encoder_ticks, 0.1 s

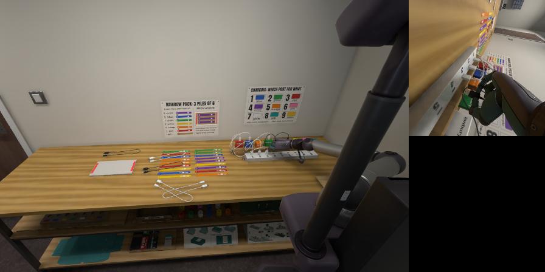R joints 58 95 74 89 -34 17 -137, 688 20 93, 86 11 -50, -13 99 0, 5, tips 19 32 107, 19 60 108, 6 46 62, -10 43 56, -22 42 50. Torso joints 722. Base. Camera -391 468 823, 85 2 -52, 2 -100 0
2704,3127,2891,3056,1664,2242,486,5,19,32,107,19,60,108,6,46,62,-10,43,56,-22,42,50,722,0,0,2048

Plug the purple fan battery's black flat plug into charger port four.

2704,3127,2891,3056,1665,2242,486,0,20,40,102,21,50,103,7,46,62,-10,43,55,-22,42,50,722,0,0,2048
